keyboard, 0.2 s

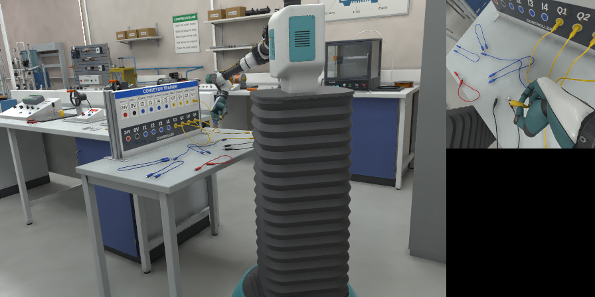R -24 338 1989, 37 58 -73, -80 60 7, 1, tips 17 35 106, 19 56 108, 7 45 63, -10 43 55, -22 42 50. Base. Camera 1256, -1 25 97, 100 6 0

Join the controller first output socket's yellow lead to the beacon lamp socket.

> a7 r1 w7 e7 l3 x1
